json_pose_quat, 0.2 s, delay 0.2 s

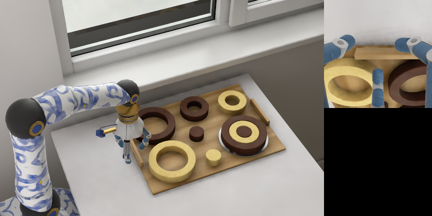R 389 47 63, 0 0 -100, 67 74 1, 59, tips 0 -43 146, 30 17 146, -30 17 146. Base. Camera -134 -906 1379, 39 57 -72, 82 -57 -1
{"arm": {"position": [0.389, 0.047, 0.063], "rotation": [0.000, 0.361, 0.932, 0.003], "gripper": 0.059, "thumb": [0.000, -0.043, 0.146], "index": [0.030, 0.017, 0.146], "middle": [-0.030, 0.017, 0.146]}, "base": [0.000, 0.000, 0.000]}

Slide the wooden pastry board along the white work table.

{"arm": {"position": [0.389, 0.048, 0.059], "rotation": [0.001, 0.360, 0.933, 0.003], "gripper": 0.061, "thumb": [0.000, -0.039, 0.146], "index": [0.033, 0.019, 0.147], "middle": [-0.034, 0.019, 0.147]}}
